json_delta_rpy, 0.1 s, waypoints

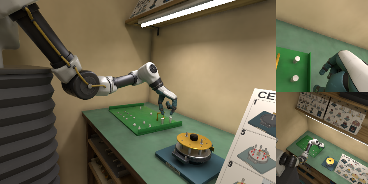R 587 -293 89, 0 -1 -100, 68 -73 0, 14, tips 15 27 124, 15 67 125, 6 43 75, -10 40 66, -21 39 59. Base. Camera -58 -657 323, 74 64 -19, 66 -75 4

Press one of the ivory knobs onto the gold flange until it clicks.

{"arm": {"position": {"x": 25.3, "y": 31.7, "z": -13.7}, "rotation": {"roll": 0.0, "pitch": -0.3, "yaw": 1.1}, "thumb": {"thumb_x": 0.1, "thumb_y": -0.1, "thumb_z": 0.0}, "index": {"index_x": -0.1, "index_y": 0.3, "index_z": 0.0}, "middle": {"middle_x": 0.1, "middle_y": 0.1, "middle_z": -0.8}, "ring": {"ring_x": 0.0, "ring_y": -0.1, "ring_z": -0.1}, "little": {"little_x": -0.2, "little_y": -0.3, "little_z": 0.0}}}
